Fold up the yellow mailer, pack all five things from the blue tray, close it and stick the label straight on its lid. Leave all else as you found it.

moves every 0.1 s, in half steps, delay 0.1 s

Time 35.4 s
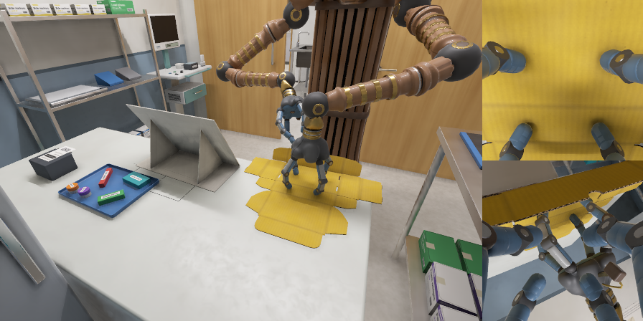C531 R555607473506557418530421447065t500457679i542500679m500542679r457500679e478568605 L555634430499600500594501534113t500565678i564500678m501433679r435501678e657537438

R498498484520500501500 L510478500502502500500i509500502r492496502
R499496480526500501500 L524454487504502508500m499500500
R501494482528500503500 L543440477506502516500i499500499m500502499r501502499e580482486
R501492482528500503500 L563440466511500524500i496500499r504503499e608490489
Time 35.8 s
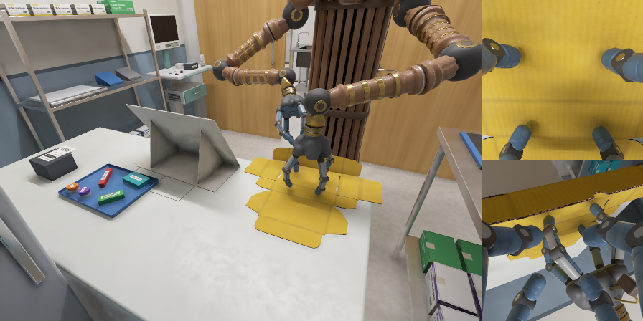C531 R553608470506567426531428437066t500457679i542500679m500542679r457500679e475563594 L557629429498600501594502534118t500567679i572500680m500430679r428497680e661535436

R501494482526500503500 L569448460513500526500m500502500e618504498
R500498484520500503500 L559462466511500522500e594512505
R500500484518500501500 L543474473509498518500e568514508
R499506472524500503500e501462418 L531484473509496520500
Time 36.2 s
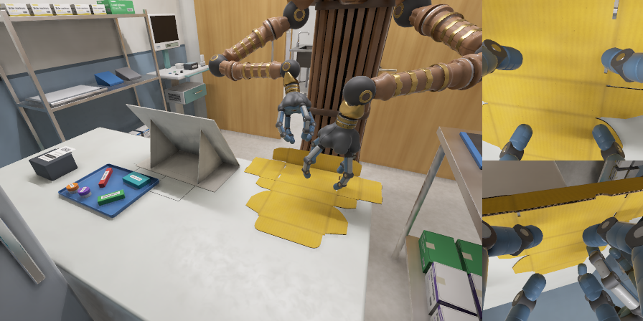C531 R554607467505579439532441426066t500457679i542500679m500542679r457500679e472555578 L568619423483598508593514534116t500568679i568500679m500432679r432499679e685534435

R501514456534500503500e517462389 L529490467511496528500
R504520438544500505500e544494377 L535490457515494538500
R510526432550500504500e572528374 L542490447515492546500
R512542440548500505500e576522382 L546488441516490550500
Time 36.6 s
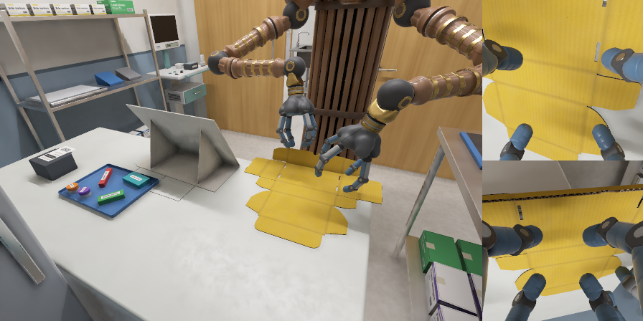C531 R553611458503592461533463413066t500457679i542500679m500542679r457500679e476550557 L575615415462591515587530539115t500568679i568500679m500433679r432499679e701542440

R513560452542500505500 L546488443518490551500
R509570466532500503500 L544488443518490553500
R507570478524500503500 L542490445518490553500
R502562488514500504500 L542490445518490553500
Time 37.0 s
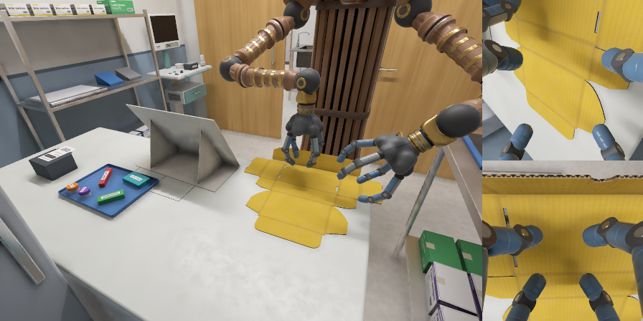C531 R555621448501600491534491406066t500457679i542500679m500542679r457500679e490553535 L583612403434572522571551549115t500568679i568500679m500433679r432499679e714560453

R500548494504500502500e522512485 L540494447518490551500e473562537
R500534500e510510498 L531518455515490544500e459550523
R500522504494500502500e502510506 L515544468511492536500e444540512
R502516510478500511500e489514522 L500556488507496520500
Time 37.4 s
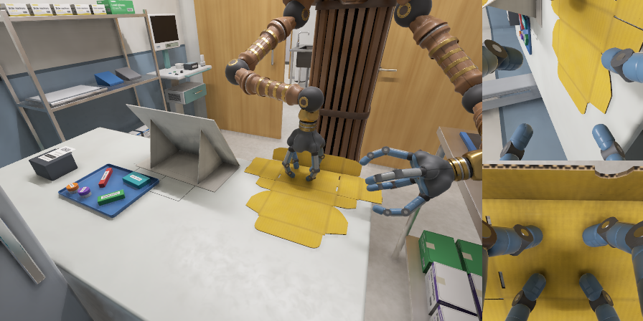C531 R556633445500600500534500406065t500457679i542500679m500542679r457500679e496555530 L592611389409535523541567562115t500568679i568500679m500433679r432499679e711574462

R502514512463500517500e481518537 L492552502502498506500
R502514510470500513500m500501500 L492530506
R500518504
hold
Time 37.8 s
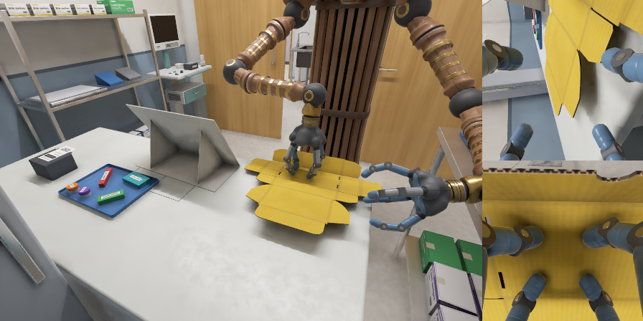C531 R556633447492598484535488407065t500458678i542501678m500542679r457500679e492556535 L592620388406525522534568565115t500568679i568500679m500433679r432500679e704578463

Ri501498502
Rt500498502
Ri502498502 L498498502
L496498500
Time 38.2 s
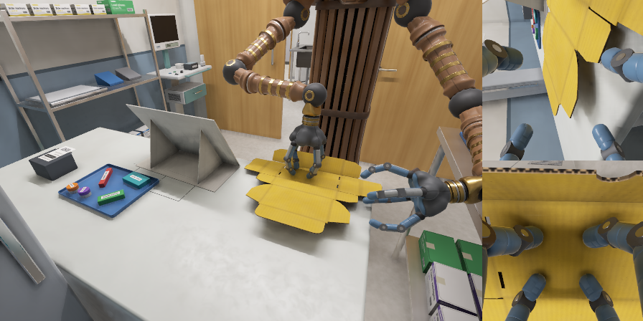C531 R557632447491598483535487407065t500458678i542501678m500543679r457500679e493556535 L592620388406526522534568565115t500568679i568500679m500433679r432499679e704578463

Ri502498502
hold
L498500500
Rt500498502i503498503
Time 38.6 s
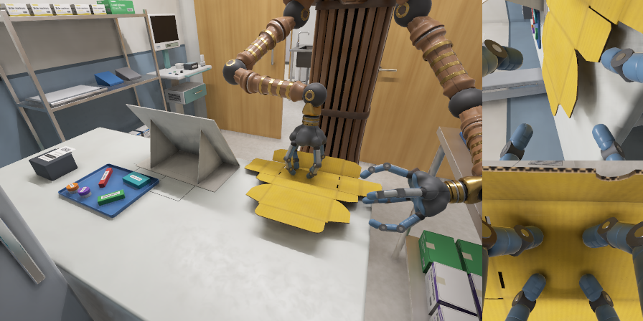C531 R557632446491598484535488407065t500458679i542501678m500543679r457500679e493556535 L592620387406526522534568565115t500568679i568500679m500433679r432500679e703578463

L498498502
Rt500497502i503497503m501500501 Lt500481501i519500499m500481499r491500499
Lt500489505
Ri504497502 Lt500486503i519500499m500481499
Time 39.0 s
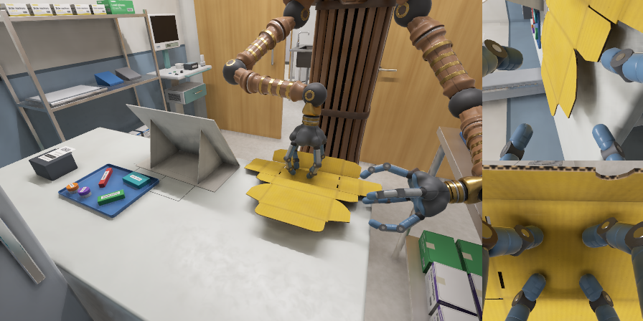C531 R557632446491598484535488407065t500458679i542501679m500543679r457500679e493556535 L592620387406526522534568565115t500567679i568500679m500433679r432500679e703578463

Lt500475495i519500497m500488500
Rm500501500 Lt500467488i519500496m500492500
Lt500469488i519500495m500493500
Rt500497501i505498502 Lt500475489i519500494m500493500
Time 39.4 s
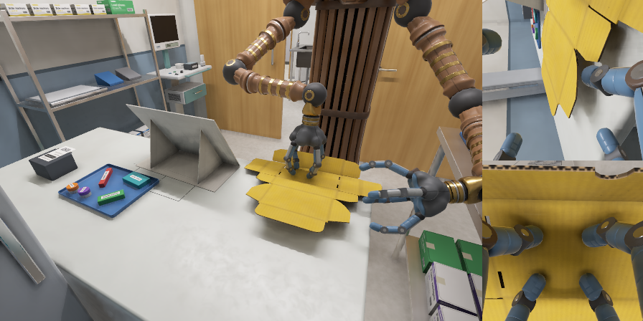C531 R557632446492598483535487407065t500457679i542500679m500542679r457500679e493556535 L592620387406526522534568565105t500534677i596500677m500410679r424499678e703578463

Rm500501500 Lt500479490i519500493
Lt500480490i517500493
Lt500481489i513500494
Lt500482488i509500496
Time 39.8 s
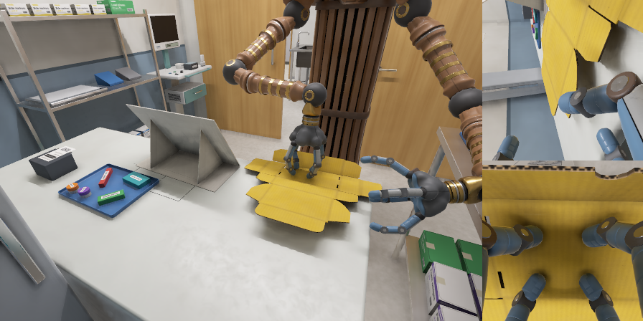C531 R557632446491598483535487407065t500457679i542500679m500543679r457500679e493556535 L592620387406526522534568565082t500505664i618500670m500403679r423499678e703578463

Ri506498502 Lt500483487i507500497
Lt500484486i506500498
L488498506t500485486i506500498
L467498517t500486485i506500498
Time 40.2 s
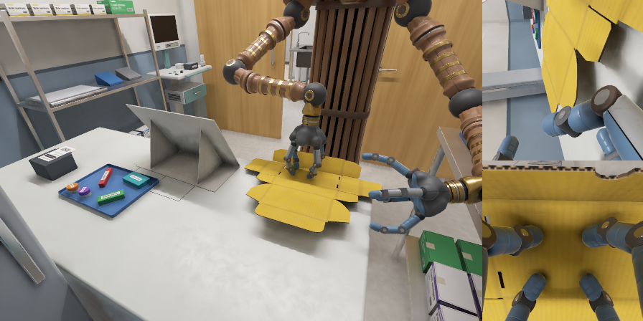C531 R557632446491598483535487407066t500457679i542500678m500543679r457500679e493556535 L592620387406526522534568565060t500483649i627500666m500403679r423499678e703578463

L451500524t500487485i506500497
L445498526i506500497
L445498526i506500497
Ri507497503 L447500528t500499494e482506499
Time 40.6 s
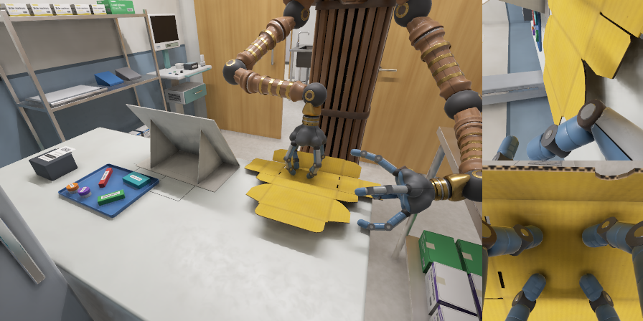C531 R557632446491598483535487407066t500457679i542500678m500543679r457500679e493556535 L583620391406526522534568565044t500467631i634500664m500403679r423499678e700580464

L449500526t500500492e482502497
L453498523i502500499e480504497
R496524498506502496500 L467498517
R494532492526502487500 L486500506500500500500
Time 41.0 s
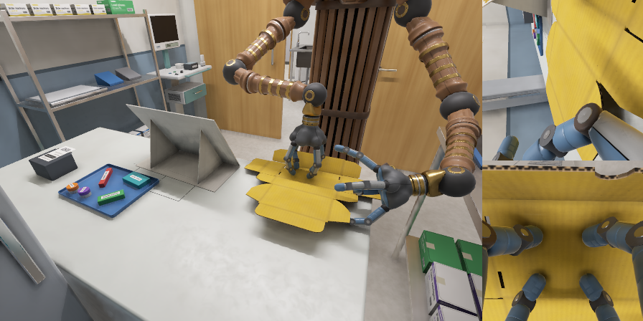C531 R557632446491598483535487407066t500457679i542500678m500543679r457500679e493556535 L571620397406526522534568565043t500466623i639500661m500403679r423499678e697581465

R496534492530500485500 L498488512492504502500
R498530498516500492500i507498503 L505470532478512507500t500500499r500500501
L510458552464520509500r502499501
Ri507500503 L514460564456526507500r506498502e530506513
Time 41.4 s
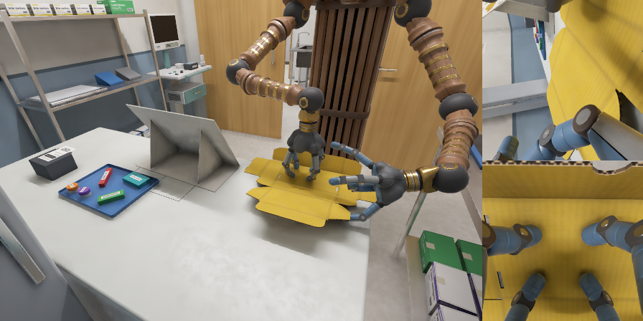C531 R556633445500600502534501406066t500456679i543498679m501541678r458499678e497555530 L570618400406526524535574558043t500466622i640500661m500403679r419501678e698582466

Rm499503501 L518474569452530505500t500500499r512498501e530500509
Ri507500503 L524486569452534505500r517497500e526500509
Rm499503501r500501501 L530500567456534503500r518498499e522500511
Rt500499501i508501503 L534514565458532499500r516499499e526502513
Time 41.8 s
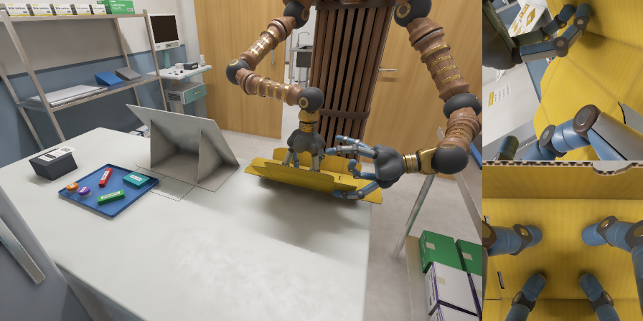C531 R556633445500600501534501406066t500457679i543499679m501542678r458499678e496555530 L575612414411531533539590521043t500466621i640500661m500403679r422499680e706584470

Rm498503502r499502501 L534532561460528495500r511503498e526502515
L530550553466522491500r503506499e525504517
L521556539474514487500r495508499e518502511
L511554526483506483500r487509499e510498502
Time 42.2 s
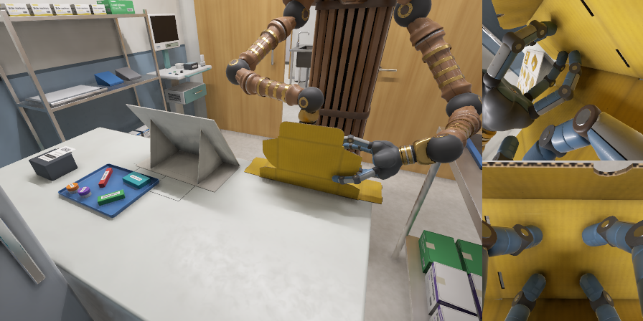C531 R556633445500600501534501406066t500457679i543499679m501542678r458500678e496555530 L583619427419544538542590485043t500466620i640500661m500403679r431498678e713585475

Ri508501503 L504540514494502486500r485507499e502494494
Lr489503500e498494492
L500504502500500496500r500497502
Rr499501502 Lr513491503
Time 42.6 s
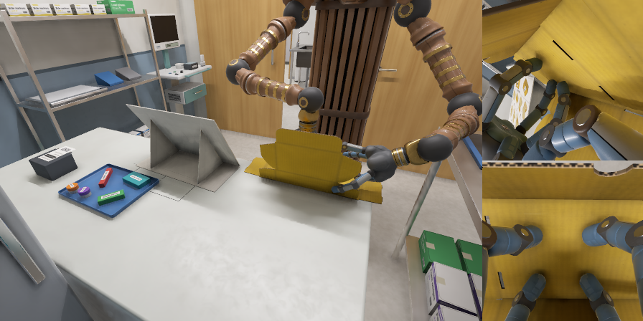C531 R556633445500600501534501406066t500457679i543499679m501542678r458500678e496555530 L584628431424553536548584477043t500466620i640500661m500403679r409506677e715585476

Rm497503503 Lr515491503
Lt500502503
Ri508502503 Lt500512524i490500507
Rt500499500m497504502 Lt500517533i485500510r509496501
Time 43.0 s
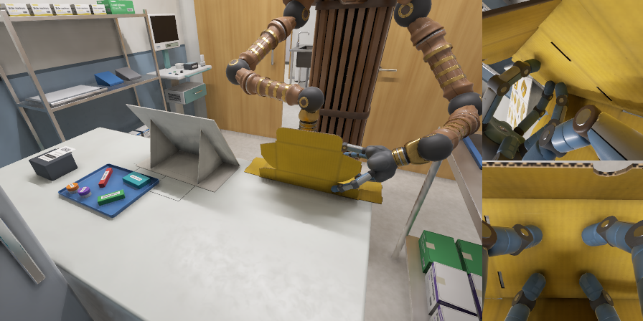C531 R556633445500600500534500406065t500457679i542499679m501542679r458499679e496555530 L585628430424555535549584477043t500466621i640500661m500403679r414501679e715585476

Rr498502501 Lt500512517i482500511
Ri508503503m497505502 Lt500511507i482500509
Rr498503501 Lt500512506i481500508
Lt500512507i481500508
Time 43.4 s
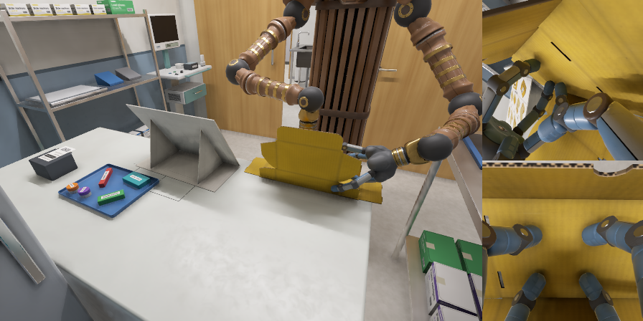C531 R556633445500600500534500406065t500457679i543499679m500542679r458499679e496555530 L585628430424555535550584477058t500481646i622500672m500403679r414500679e715585476

Rt500500501 Lt500514510i481500506
Ri509503503m496505502 Lt500517512i481501505
Lt500521515i480502505
Ri509503503m496505501 Lt500524516i480503504
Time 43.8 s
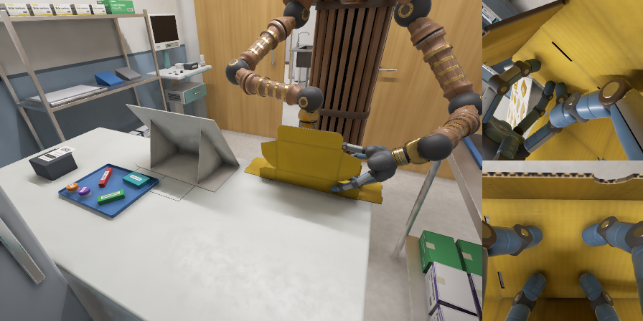C531 R556633445500600500534500406065t500457679i543500679m500542679r458500679e496555530 L585628431424555536550584477076t500498658i602499679m500403679r414500679e715585476

Rt500499500m496505502 Lt500527515i481503503
Ri509503503 Lt500522511i488502501
Rm496505502r498502501 Lt500524509i494501500r509496501
hold
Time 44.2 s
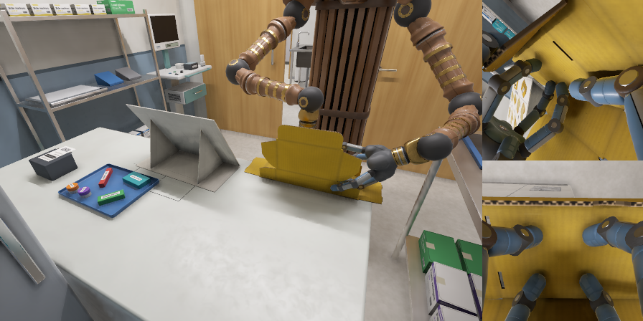C531 R556633445500600500534500406065t500457679i543500679m500543679r458500679e496555530 L585627431424555536550584477104t500526676i585502682m500403679r414500680e715585476

Ri509503503
Rr497502501 Lt500500498
Lt500498497r505500499
Lt500497496r507500499
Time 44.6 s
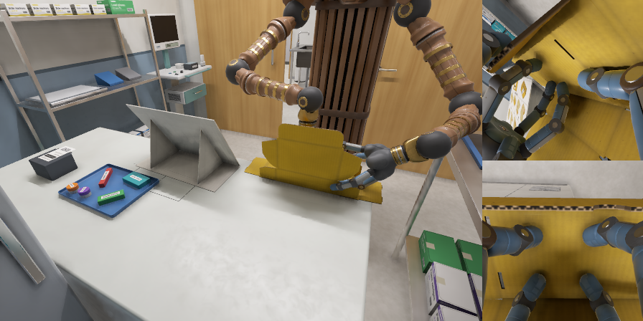C531 R556633445500600500534500406066t500458679i543500679m500543679r457500678e496555530 L584627431425556535550583476113t500536680i584503682m500403679r415500680e715584475

Rr497502502 Lt500501497
Lt500505500r510499499
Rm496505502 Lt500511504r513498500
Lt500516508r517497500
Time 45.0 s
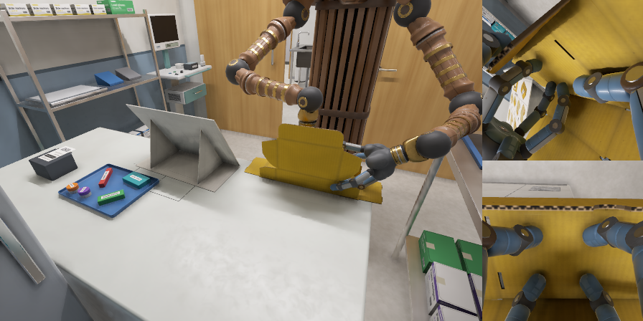C531 R556633445501600500534500406066t500458679i543500679m500543679r457500678e496555530 L584627431425556535551583476107t500529675i584503682m500403679r415501679e715584475

Lt500517508r519496500
hold
Rt500498501i510503503
hold
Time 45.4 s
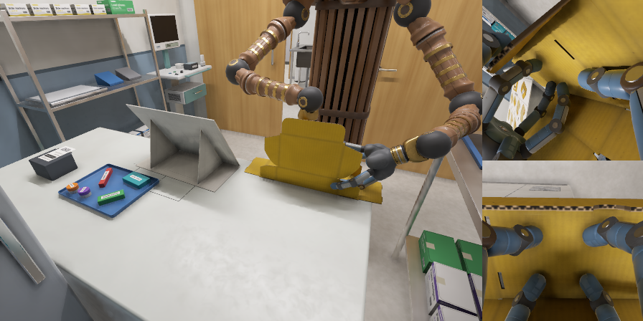C531 R556633445500600500534500406066t500457679i543500679m500543679r457500678e496555530 L584627431425556535550583476114t500536680i584503682m500403679r423500679e715584475

hold
Rr497501502 L500510498
R500522502 L500516498
R500498502 Lt500498497r495502499
R496468504500500498500r497501502e486484502 Lt500498496r493504499
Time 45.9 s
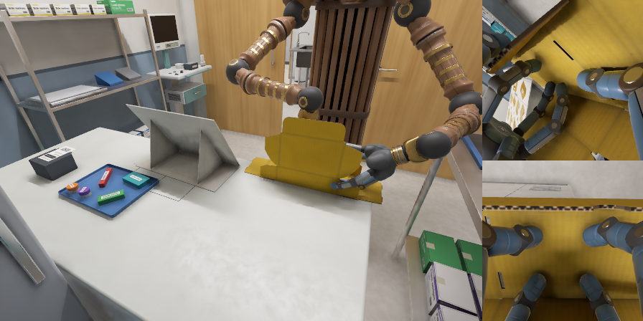C531 R556633446500600500534500406067t500457679i543501679m500543679r457501679e496555530 L585627431425556535551583476112t500535680i584502682m500403679r424498679e715584475

R476440513494492492500t500501500i506501502m499502501r499500501e459476527 Lt500498494r490506499
R451424524488480486500i495498499m502497499r502499499e438478560 Lt500504497r496507500
R429432532483470481500i492497497m503496498e429488590 Lt500513502r506506501
R419448537481464479500i492497497e431496606 Lt500522507r516502501
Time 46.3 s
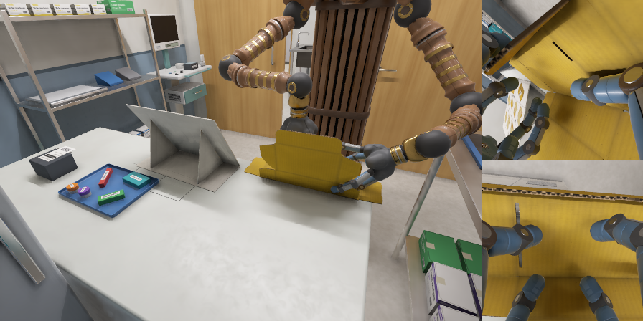C531 R549621448507600494543491410069t500457679i550502681m498546680r456501680e488552537 L584628431426558535552582475103t500526673i585502682m500403679r410503678e716584474

R411476539479458481500i495499498m502498499e442508616
R407502535476454485500m501499500e456516617
R407518533474452485500e469520611
R411522525476456487500 Lt500498501
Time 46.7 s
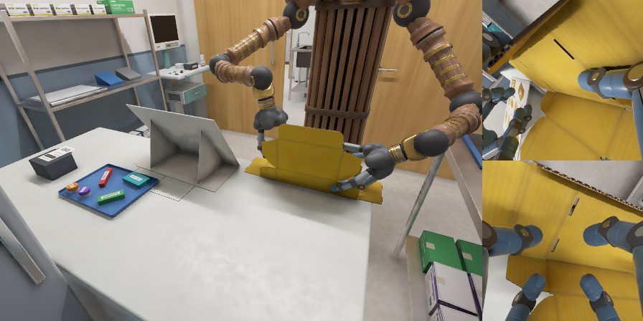C531 R530617456524595482567470432066t500457679i543500679m500543679r457500679e475553562 L584627431426558534552581475114t500536678i585503682m500403679r416505678e715584475

R424526496482468493500 Lt500496501
R441532468490482496500 Lt500495501
R461530457 Lt500498501
R479524459500498500500 Lt500503501
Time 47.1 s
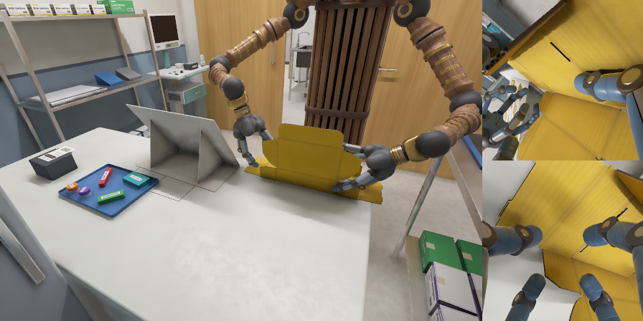C531 R515623453535591478577459451066t500457679i543500679m500543679r457500679e474556573 L585628430426558534552582475107t500530679i585501682m500403679r417503679e716584475

R519514473e509498466 Lt500509501i495501500
R554508492500504502500
R565504518504520496500
R563500536508536490500
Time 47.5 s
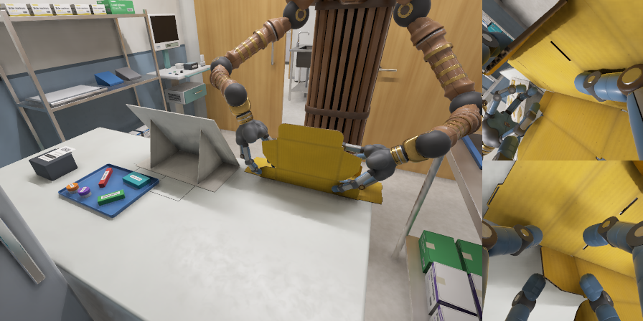C531 R520626449534591478576459449066t500457679i543500679m500543679r457500679e476557567 L584628430426558534552582475109t500532679i585503682m500403679r418504678e716584475

R565498538510544488500
R573496526512546488500r501500499
R576496506510538492500r502500499e520526493
R576500488502530500500e521518473
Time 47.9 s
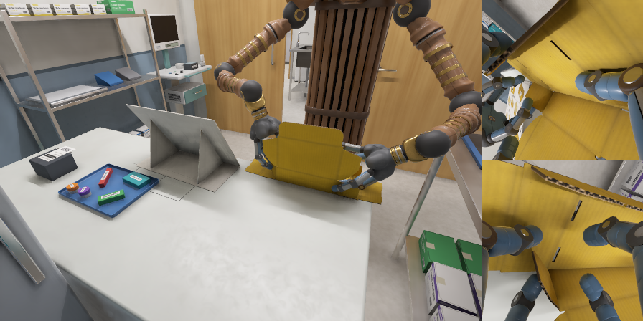C531 R535626456534590473551458425066t500457679i543500679m500543679r456500679e479565574 L584628431426558535552582475110t500533679i585503682m500403679r419505679e716584475

R571504470488526514500r503501499
R563508456477524525500
R544510449473522531500 Lt500504500
R526510451475518533500 Lt500506500
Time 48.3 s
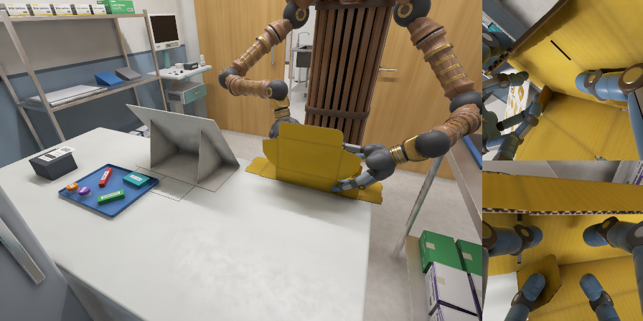C531 R548627448517590459541456420066t500457679i543500679m500543679r458499678e484570568 L584628431426558534552582475110t500532679i585503682m500403679r419505679e715584475

R513504470485510522500 Lt500509500
R502496492494502508500 Lt500513501
R493474518500490494500r499502501 Lt500517502
R487450536502478486500 Lt500520504
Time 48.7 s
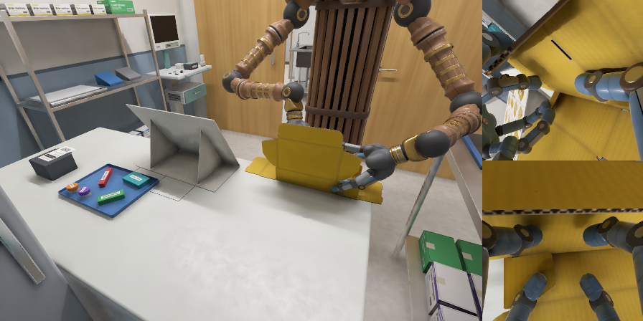C531 R550627442503587451541454421066t500457679i543500679m500543679r459500678e489573562 L584628431426558534552582475109t500531677i585503682m500403679r418505678e715584475

R479438547503466482500r498501501 L502514500
R472442551505458478500
R464456551505450476500r499499500
R457468547505444474500
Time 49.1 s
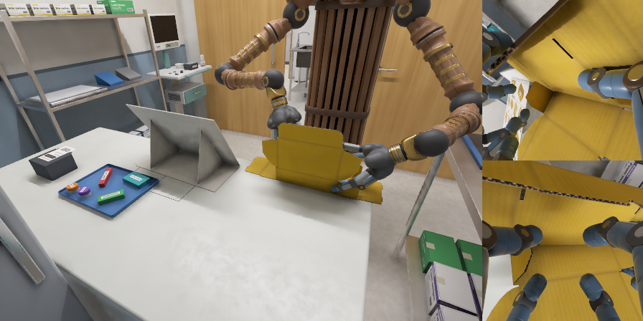C531 R546615453528586457554449433066t500457679i543500679m500543679r458501679e479565573 L584627431426558534553581475114t500536678i585504682m500403679r418507678e715584474

R455474545505442474500
R461478547503442476500
R480486563501448478500
R500498578499456482500e499508532
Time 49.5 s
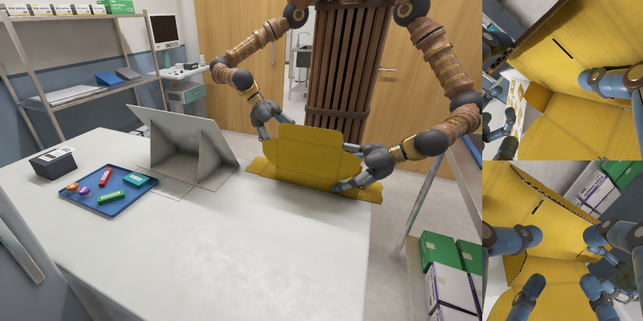C531 R538610465556579477567440457066t500457679i543500679m500543679r457500679e473558581 L584627431426558534553581475113t500536678i585504682m500403679r418507678e715584474

R512508576500470488500
R518516557500482494500
R513536526
R504554494
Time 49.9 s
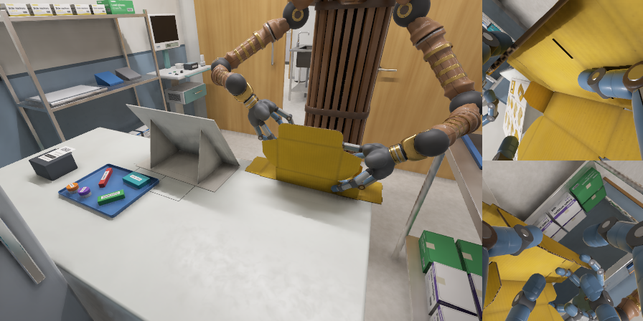C531 R541612479565574487569434471066t500457679i543500679m500543679r457500679e474561590 L584627431426558534553581475114t500536678i584504682m500403679r418507678e715584474

R497542462e511508458
R490518440500498500500e504492438
R494500430e504488428
R506494430e508490428 Lt500498500i496499500
